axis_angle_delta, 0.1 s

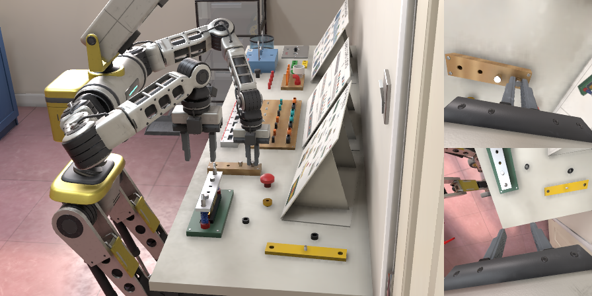R 369 -290 290, 0 0 -100, 100 2 0, 51. L 424 156 42, 0 0 -100, 100 2 0, 13. Base. Camera 709 -1606 986, -19 87 -45, 98 19 -5

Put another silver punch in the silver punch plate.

right position: 0.0 0.0 0.0
left position: 0.0 0.0 1.1; gripper: 0.0
base: 0.0 0.0 0.0
